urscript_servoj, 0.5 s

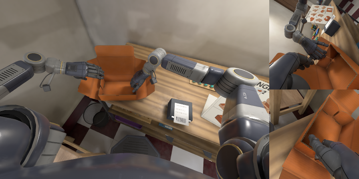R joints 20 73 -92 80 85 -68 -36, 460 -10 69, 3 -29 -96, -6 96 -29, 0, tips 64 96 80, 23 80 105, 5 84 111, -13 79 106, -31 68 91. L joints 86 84 -102 93 145 -61 -111, 427 272 167, 35 -32 -88, 3 94 -33, 96, tips 16 12 123, 21 -105 125, 4 -106 125, -13 -107 122, -28 -103 103. Torso joints 606. Base. Head 6 59. Camera 99 8 632, 51 5 -86, 10 -99 0
servoj([0.3526, 1.2762, -1.6019, 1.3891, 1.4833, -1.1922, -0.6326]) # right
rq_move(255) # right
set_thumb([0.064, 0.096, 0.080]) # right
set_index([0.023, 0.080, 0.105]) # right
set_middle([0.005, 0.084, 0.111]) # right
set_ring([-0.013, 0.079, 0.106]) # right
set_little([-0.031, 0.068, 0.091]) # right
servoj([1.4949, 1.4646, -1.7887, 1.6239, 2.5253, -1.0678, -1.9300]) # left
rq_move(0) # left
set_thumb([0.016, 0.012, 0.123]) # left
set_index([0.021, -0.105, 0.125]) # left
set_middle([0.004, -0.106, 0.125]) # left
set_ring([-0.013, -0.107, 0.122]) # left
set_little([-0.028, -0.103, 0.103]) # left
set_torso([0.606])
set_base([0.000, 0.000, 0.0000])
set_head([0.1004, 1.0321])

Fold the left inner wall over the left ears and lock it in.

servoj([0.3409, 1.2760, -1.6115, 1.3746, 1.4791, -1.2007, -0.6274]) # right
set_thumb([0.065, 0.096, 0.079]) # right
set_index([0.024, 0.082, 0.106]) # right
set_middle([0.005, 0.085, 0.112]) # right
set_ring([-0.014, 0.080, 0.107]) # right
servoj([1.4407, 1.3226, -1.5920, 1.1043, 2.4543, -1.5411, -2.0967]) # left
rq_move(96) # left
set_thumb([0.015, -0.008, 0.124]) # left
set_index([0.021, -0.085, 0.125]) # left
set_middle([0.004, -0.087, 0.125]) # left
set_ring([-0.013, -0.085, 0.122]) # left
set_little([-0.028, -0.087, 0.109]) # left
set_base([0.000, 0.000, 0.0001])
